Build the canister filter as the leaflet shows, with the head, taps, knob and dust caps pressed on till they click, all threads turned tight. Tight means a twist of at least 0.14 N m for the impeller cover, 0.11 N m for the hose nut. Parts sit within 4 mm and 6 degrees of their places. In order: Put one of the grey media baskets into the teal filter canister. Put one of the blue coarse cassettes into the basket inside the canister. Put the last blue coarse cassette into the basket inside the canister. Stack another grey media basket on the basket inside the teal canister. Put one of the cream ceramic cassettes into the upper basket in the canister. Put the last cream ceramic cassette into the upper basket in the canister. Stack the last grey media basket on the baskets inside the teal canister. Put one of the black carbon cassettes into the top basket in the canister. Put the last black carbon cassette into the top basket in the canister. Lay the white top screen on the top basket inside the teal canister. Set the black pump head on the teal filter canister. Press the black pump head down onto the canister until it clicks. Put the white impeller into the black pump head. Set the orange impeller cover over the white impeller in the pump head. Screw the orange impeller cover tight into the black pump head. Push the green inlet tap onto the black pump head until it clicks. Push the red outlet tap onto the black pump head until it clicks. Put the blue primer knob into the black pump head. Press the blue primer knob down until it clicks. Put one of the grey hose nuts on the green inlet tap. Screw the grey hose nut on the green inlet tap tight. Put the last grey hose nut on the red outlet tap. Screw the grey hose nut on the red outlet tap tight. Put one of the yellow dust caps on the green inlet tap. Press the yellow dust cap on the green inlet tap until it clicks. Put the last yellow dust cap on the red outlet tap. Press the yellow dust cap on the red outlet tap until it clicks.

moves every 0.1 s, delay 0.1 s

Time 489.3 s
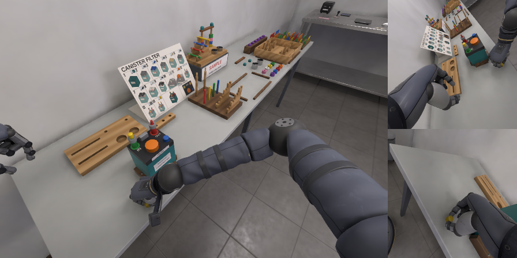C546 R459652308500600500401500516004t515534625i516561626m507543574r490540566l478539560e558579322 L400583306501600500456501410012t515472624i515433626m507456574r490460566l478461560e364557212 E494546

Rt501509497i501491497m500500497r500500497l501500497
R500498500t502511496i502489496
R500488500m500500497r500500497
R500476501m500500497r500500497l501501497
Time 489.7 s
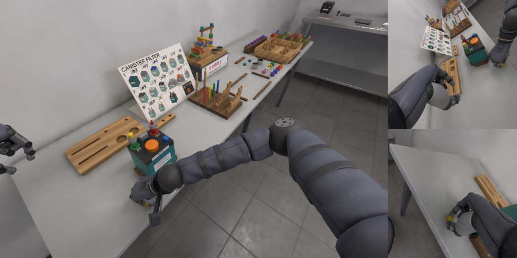C546 R459651308500600500401500516002t515535624i516560625m507544572r490540563l479539557e558578322 L400583306501600500456501410012t515472624i515433626m507456574r490460566l478461560e364557212 E494546

R501465502m500500497
R501456504m500500497r500500497e503467507
R501452508m500500497r500501497l500500498e504461507
R501452512
